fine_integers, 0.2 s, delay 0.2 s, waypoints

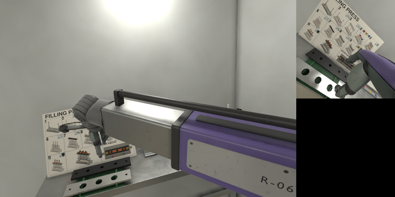R 594 499 1021, 0 0 -100, 100 4 0, 70, tips 15 5 122, 24 89 123, 6 91 123, -8 31 79, -18 32 70. Base. Camera 8 356 1366, 95 -12 -29, -16 -98 -14
59419,49865,102145,21741,22636,5,7019,1543,479,12163,2358,8943,12281,611,9053,12317,-829,3134,7869,-1779,3224,7032,0,0,0

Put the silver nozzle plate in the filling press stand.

57962,52510,97336,21790,22805,141,7043,1548,487,12160,2353,8970,12322,605,9065,12230,-828,3122,7824,-1767,3245,7094,56,30,1
